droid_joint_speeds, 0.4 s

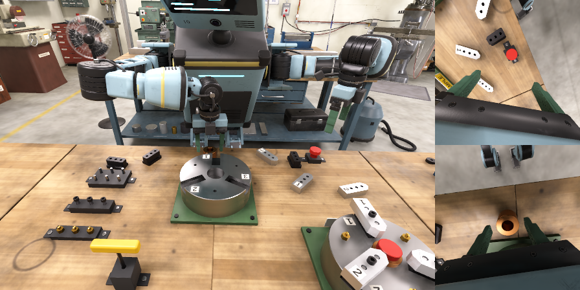R joints 126 23 -97 123 94 -83 97, 362 -48 49, -1 0 -100, -4 100 0, 68. L joints 132 71 -82 119 -76 106 -85, 411 347 170, -1 0 -100, -70 72 1, 110. Torso joints 375. Base. Camera 1016 -58 480, -84 5 -54, 5 100 2

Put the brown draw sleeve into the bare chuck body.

[-0.02, 0.00, -0.01, -0.01, -0.02, 0.01, -0.03, 0.74, 0.00, 0.00, 0.00, 0.00, 0.00, 0.00, 0.00, 0.00, 0.000, 0.000, 0.000, 0.000]
